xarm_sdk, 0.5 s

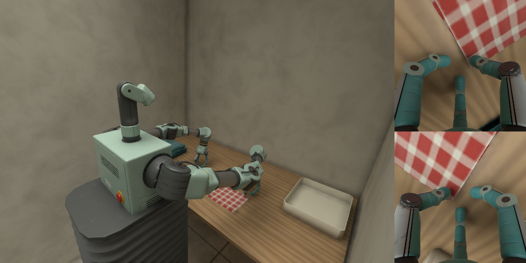R 589 -214 826, -27 0 -96, 96 0 -27, 35, tips 0 -26 147, 22 13 147, -22 13 147. L 602 189 827, -27 0 -96, -96 0 27, 35, tips 0 26 147, 22 -13 147, -22 -13 147. Base. Camera -260 -601 1531, 68 64 -36, 69 -72 2
right.set_servo_cartesian([589.4, -214.1, 826.4, -164.2, -0.1, 89.9])
right.set_gripper_position(211)
right.move_thumb(0.0, -25.7, 146.5)
right.move_index(22.1, 13.1, 146.9)
right.move_middle(-22.2, 12.7, 146.7)
left.set_servo_cartesian([601.5, 188.8, 826.9, 164.1, 0.0, -89.7])
left.set_gripper_position(212)
left.move_thumb(0.0, 25.7, 146.8)
left.move_index(22.3, -13.0, 146.8)
left.move_middle(-22.2, -13.0, 146.8)
base.move(0.0, 0.0, 0.0)

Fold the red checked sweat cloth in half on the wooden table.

right.set_servo_cartesian([593.8, -213.7, 850.2, -169.7, 0.2, 90.0])
right.set_gripper_position(276)
right.move_thumb(0.0, -30.4, 146.5)
right.move_index(26.1, 15.6, 146.9)
right.move_middle(-26.2, 15.3, 146.7)
left.set_servo_cartesian([605.5, 188.6, 850.6, 169.8, -0.1, -89.8])
left.set_gripper_position(275)
left.move_thumb(0.0, 30.1, 146.8)
left.move_index(26.9, -15.8, 146.8)
left.move_middle(-26.2, -15.5, 146.8)
